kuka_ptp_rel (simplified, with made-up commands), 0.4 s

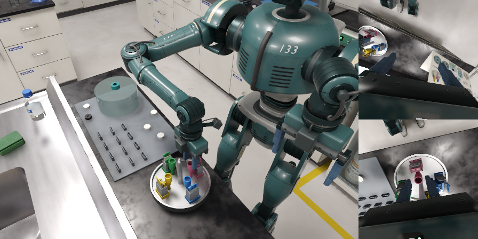R joints 80 25 -93 110 -101 86 -85, 376 -45 106, 0 0 -100, 15 99 0, 36. L joints -22 126 40 125 125 -82 52, 334 249 325, 0 0 -100, 0 100 0, 110. Torso joints 465. Base. Camera 771 355 797, -49 -55 -67, -73 68 -3

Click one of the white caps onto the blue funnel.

R: PTP_REL {A1 1.04, A2 10.25, A3 1.48, A4 9.16, A5 1.61, A6 1.50, A7 5.22}
R: GRIP(40.9)
L: PTP_REL {A1 0.01, A2 0.08, A3 0.05, A4 0.02, A5 0.05, A6 0.01, A7 0.06}
